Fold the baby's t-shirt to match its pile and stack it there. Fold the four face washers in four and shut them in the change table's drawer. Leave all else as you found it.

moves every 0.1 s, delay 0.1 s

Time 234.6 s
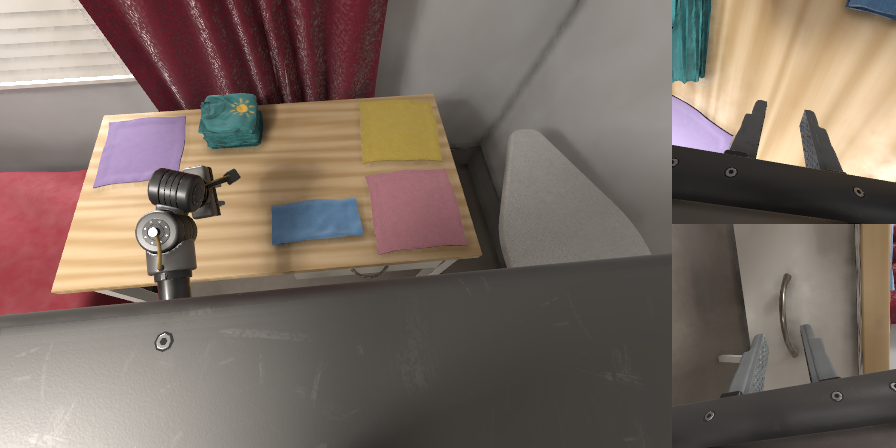C566 R528711294459534585486406531034e576629212 L421662345495588547518547413035e430636246

hold
L500501501
R500500500
hold
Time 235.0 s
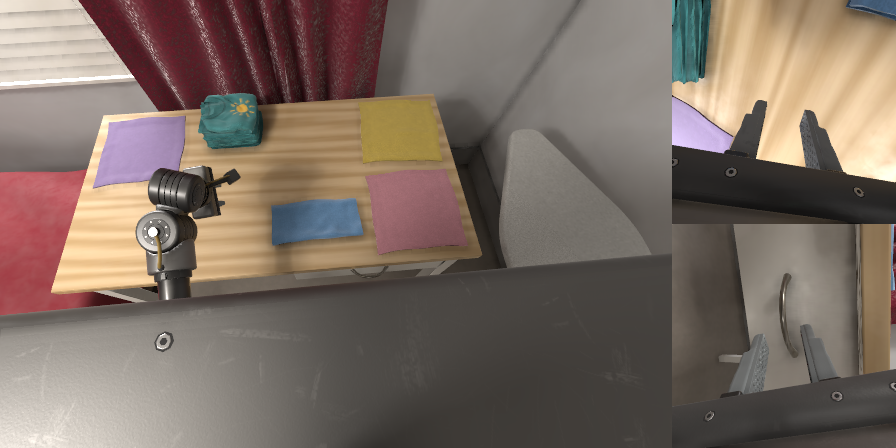C566 R528711294459534585486406531034e576629211 L421662345495588546518546413035e430636246

hold
R497503506
R494505512
R492506515
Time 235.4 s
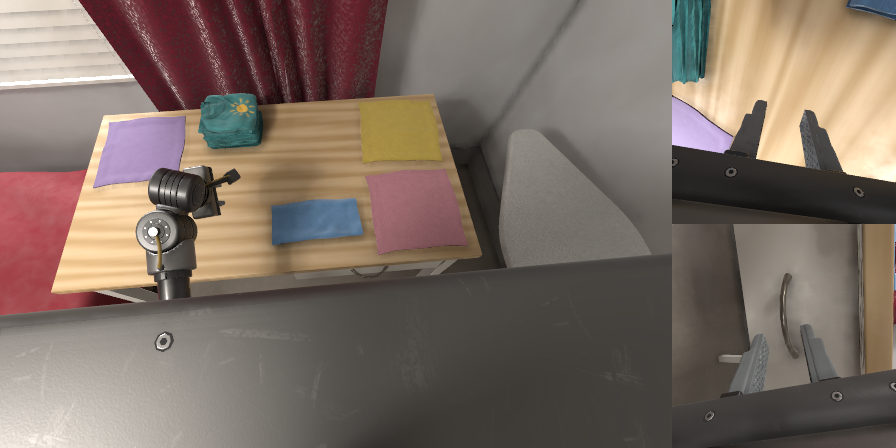C566 R527712296459534585486406531034e576629212 L421662345495588546518546413035e430636246

R493506515
R493507515
R493506515
R493507515
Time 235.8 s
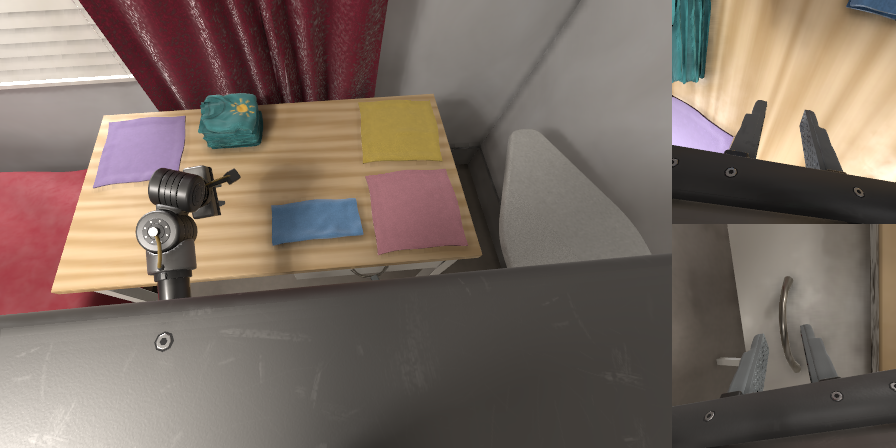C566 R524714302459534585486406531034e572632218 L421662345495588546518546413035e430636246

R493506514
R496504509
R498501503
hold
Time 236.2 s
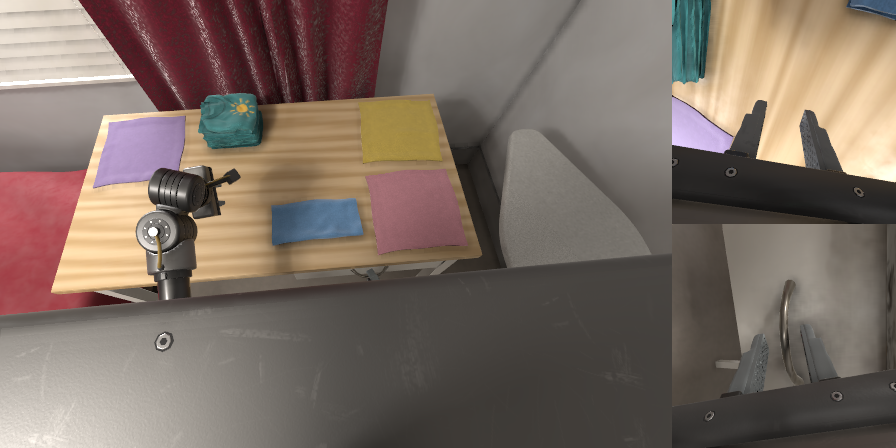C566 R522716306459534585486406531034e569634223 L421662345495588546518546413035e430636246

R500500500500500500482
hold
hold
hold
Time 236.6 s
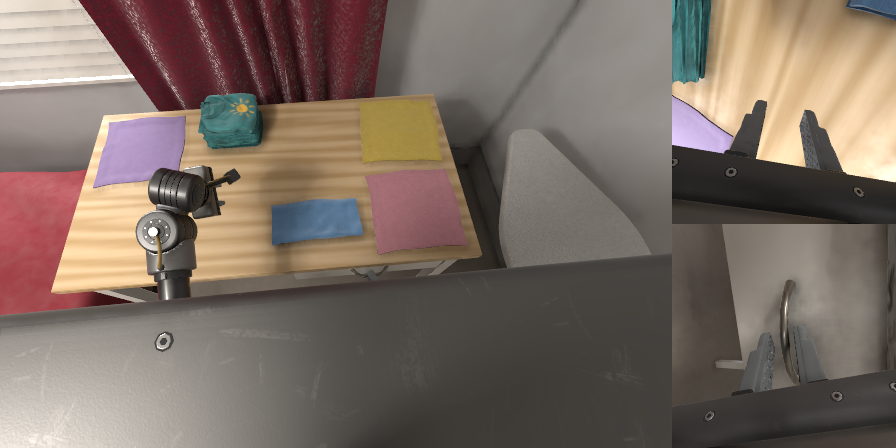C566 R522716306459534585486406531016e569634224 L421662345495588546518546413035e430636246

R500499500500500500484
hold
hold
hold
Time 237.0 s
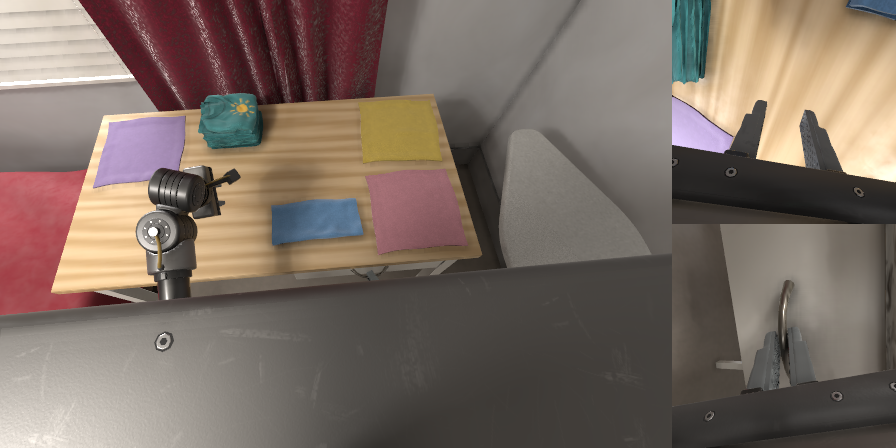C566 R522716306459534585487406531010e569634223 L421662345495588546518546413035e430636246

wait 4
R501501496
R501501492
R502501487
R502501481 L500499499
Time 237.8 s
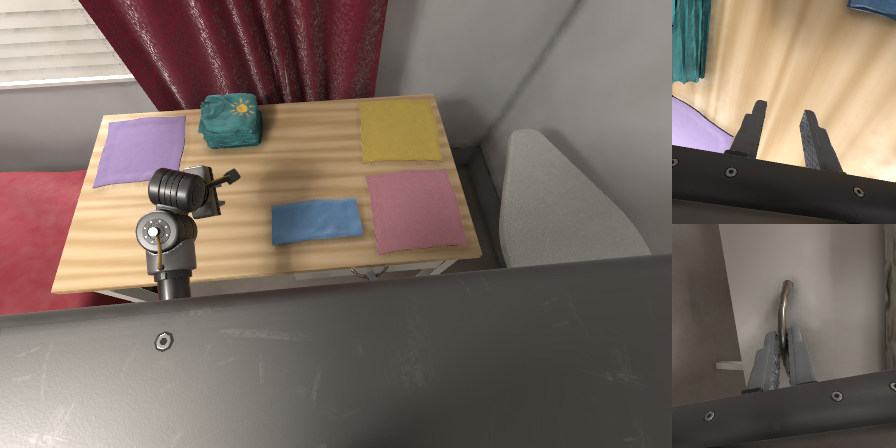C566 R522716306459533585487406531010e569633223 L421662344495588546518546413035e430636246

R503501475
R503501471
R503501469
R504501468
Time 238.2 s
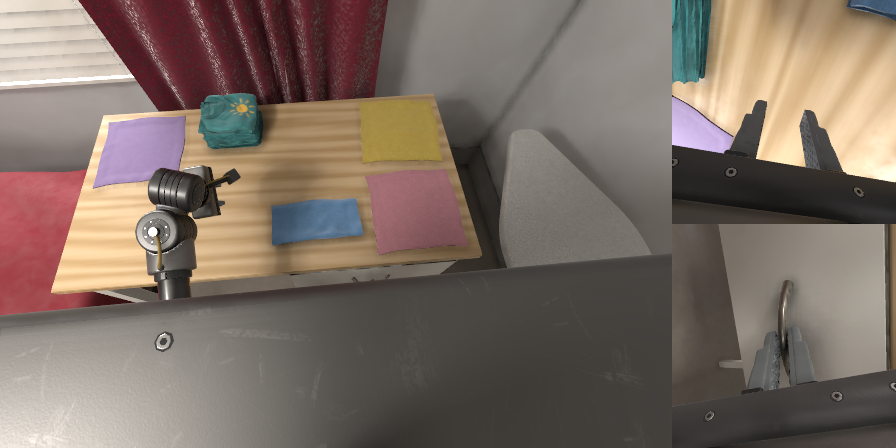C566 R523716298459533585487406531010e569632218 L421662345495588546518546413035e430636246

R504501464
R504501462
R505501460
R505501460
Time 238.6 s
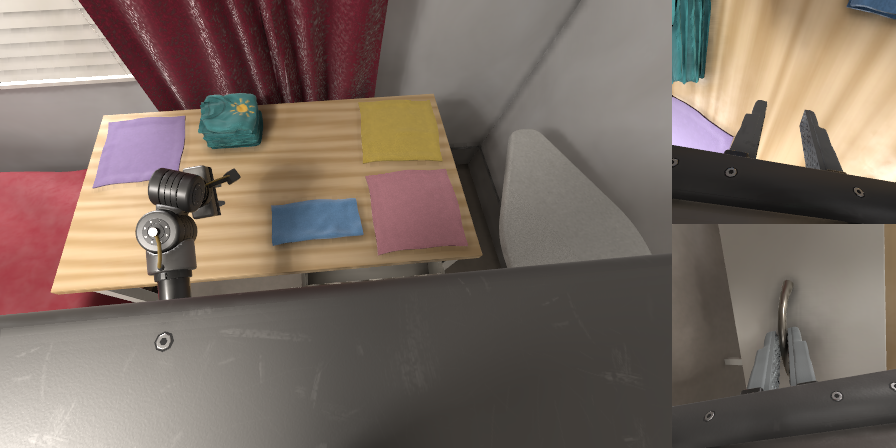C566 R524716285459533585487406531010e570629211 L421662344495588546518546413035e430636246

R505501462
R504501465
R504501469
R504501472
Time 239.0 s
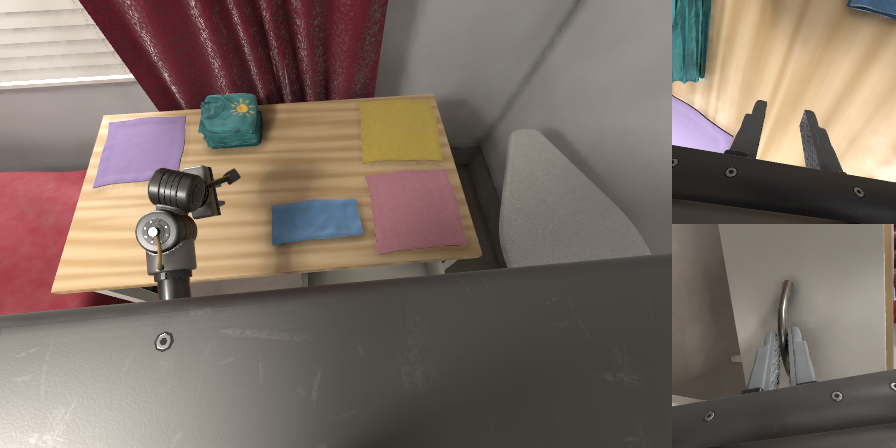C566 R525716271459533585488406531010e570627205 L421662345495588546518546413035e430636246

R504501478
R503501483
R502501490
hold
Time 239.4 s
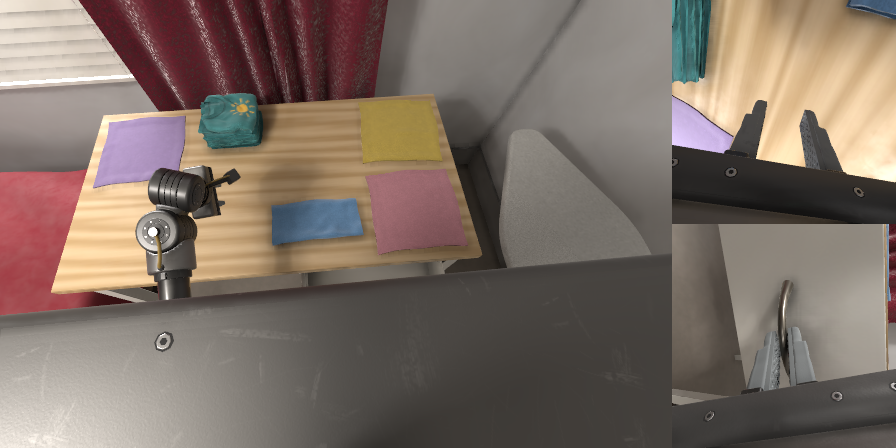C566 R526716263459533585488406531010e569625201 L421662345495588546518546413035e430636246

hold
hold
R502501492
R503501484
R504501477
